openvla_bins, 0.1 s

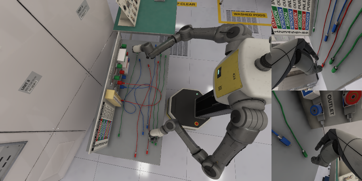R 13 -415 1255, 5 -31 95, -100 3 7, 13, tips 15 29 134, 16 71 135, 7 47 80, -11 43 71. L 139 405 972, -5 89 45, 99 11 -12, 11, tips 15 -32 135, 17 -70 136, 7 -47 80, -11 -43 71. Base. Camera 1877, -7 -31 -95

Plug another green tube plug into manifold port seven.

128 129 125 136 128 127 34 128 128 128 128 128 128 128 128 128 128 128 128 128 128 128 128 128 128 27 128 128 128 128 128 128 128 128 128 128 128 128 128 128 128
